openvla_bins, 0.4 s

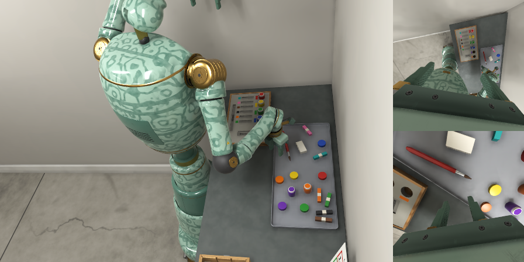R 346 83 1635, 22 65 73, 61 49 -62, 44. L 36 -506 1499, 23 66 72, 82 27 -51, 110. Base. Camera 1390, -23 -66 -72

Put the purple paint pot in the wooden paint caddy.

144 187 73 135 153 157 101 128 128 128 128 128 128 255 128 128 128
